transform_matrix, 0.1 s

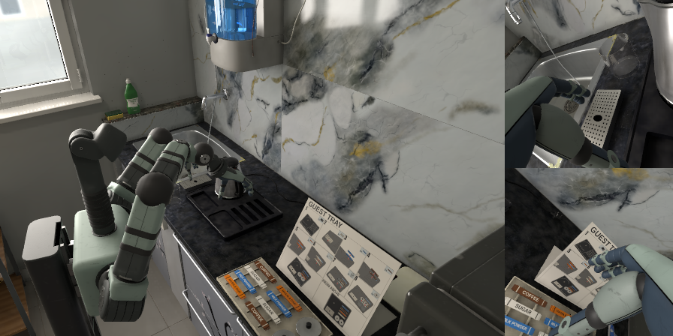R 464 68 1192, 0 0 -100, 100 0 0, 81, tips 13 -10 103, 18 89 104, 3 90 105, -11 90 102. L 433 660 952, 25 -3 -97, -46 -88 -9, 81, tips 13 10 103, 20 -88 104, 5 -89 105, -9 -34 55. Base. Camera 162 -985 1928, 28 82 -50, 94 -34 -3
right matrix: 0.000 1.000 -0.001 0.464 1.000 0.000 -0.002 0.068 -0.002 -0.001 -1.000 1.192; gripper: 0.081; thumb: 0.013 -0.010 0.103; index: 0.018 0.089 0.104; middle: 0.003 0.090 0.105; ring: -0.011 0.090 0.102
left matrix: 0.852 -0.458 0.255 0.433 -0.465 -0.884 -0.034 0.660 0.241 -0.090 -0.966 0.952; gripper: 0.081; thumb: 0.013 0.010 0.103; index: 0.020 -0.088 0.104; middle: 0.005 -0.089 0.105; ring: -0.009 -0.034 0.055
base: 0.000 0.000 0.000

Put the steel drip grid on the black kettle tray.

right matrix: 0.000 1.000 -0.001 0.464 1.000 0.000 -0.001 0.068 -0.001 -0.001 -1.000 1.192
left matrix: 0.905 -0.311 0.291 0.439 -0.322 -0.947 -0.009 0.684 0.278 -0.086 -0.957 0.937; middle: 0.005 -0.088 0.105; ring: -0.009 -0.033 0.056
